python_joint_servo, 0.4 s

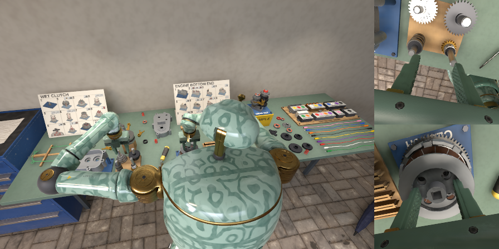R joints 94 6 -89 101 -133 113 58, 400 44 108, 4 -1 -100, 0 100 -1, 48. L joints 106 85 -88 121 136 -120 78, 378 403 170, 0 0 -100, 1 -100 0, 48. Torso joints 303. Base. Camera -240 147 865, 74 -11 -67, -15 -99 -1
right.servo_j([1.647, 0.100, -1.548, 1.758, -2.325, 1.967, 1.007])
right.gripper.move(0.048)
left.servo_j([1.844, 1.478, -1.542, 2.110, 2.372, -2.093, 1.358])
left.gripper.move(0.048)
torso.move(0.303)
base.move(0.000, 0.000, 0.000)

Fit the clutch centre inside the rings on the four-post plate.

right.servo_j([1.628, 0.102, -1.561, 1.756, -2.337, 1.950, 1.013])
right.gripper.move(0.071)
